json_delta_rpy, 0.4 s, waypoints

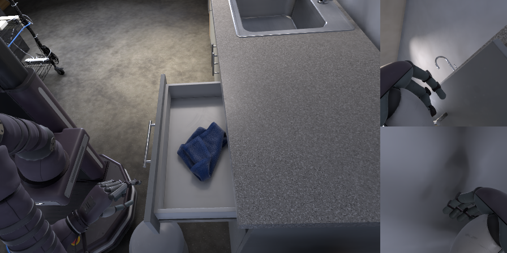R 376 -57 1156, 29 95 -9, 86 -30 -41, 114, tips 15 -24 137, 21 109 141, 4 109 141, -13 110 136, -28 111 118. L 198 510 813, -53 59 -61, 43 -43 -79, 45, tips 15 0 139, 15 -84 141, 7 -35 80, -9 -32 70, -22 -32 63. Camera 465 734 1489, -61 -6 -79, 0 100 -7

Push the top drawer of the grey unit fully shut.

{"right": {"position": {"x": 0.3, "y": 0.1, "z": -0.1}, "rotation": {"roll": 0.1, "pitch": 0.0, "yaw": 0.1}}, "left": {"position": {"x": 4.1, "y": 38.6, "z": -41.6}, "rotation": {"roll": 1.1, "pitch": 3.3, "yaw": -2.1}, "thumb": {"thumb_x": -0.1, "thumb_y": 0.0, "thumb_z": 0.0}, "index": {"index_x": 0.1, "index_y": -0.1, "index_z": -0.1}, "middle": {"middle_x": 0.0, "middle_y": 0.0, "middle_z": 0.3}, "ring": {"ring_x": 0.0, "ring_y": -0.4, "ring_z": 0.3}, "little": {"little_x": 0.0, "little_y": 0.0, "little_z": -0.5}}}
